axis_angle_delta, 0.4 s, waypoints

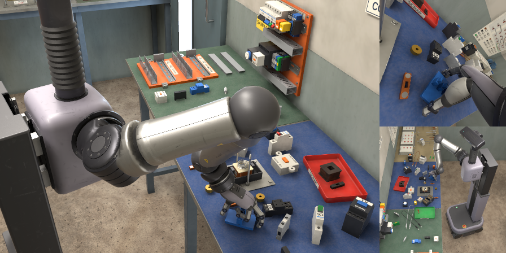R 366 -217 20, 0 0 -100, 58 -81 0, 81, tips 12 -10 103, 20 87 105, 6 88 105, -9 34 55. Base. Camera -148 -757 792, 46 70 -55, 83 -55 0

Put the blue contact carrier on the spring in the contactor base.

position: 0.0 0.0 -0.2; rotation: -0.07 -0.22 -0.97 0.4; gripper: 7.3; thumb: 0.0 0.8 0.1; index: 0.0 -0.3 0.0; middle: 0.0 -0.5 0.0; ring: 0.0 0.0 0.0
base: 0.0 0.0 0.0
